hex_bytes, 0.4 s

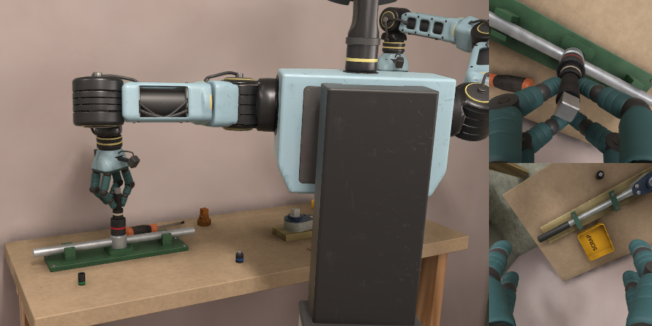R 408 202 1677, 0 100 0, -100 0 -1, 112, tips 19 -66 131, 19 66 131, -19 66 131, -19 -66 131. L -307 432 1409, 2 100 4, -58 4 -81, 11, tips 18 12 129, 19 -14 130, -19 -6 128, -19 3 128. Base. Camera 568, 1 23 97, 100 -3 0

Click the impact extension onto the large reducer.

8007F88028008008000008008008008008008008008008008008008008017FD816800800800FFF7FF7F37E68007F6823800800800800800800800800800
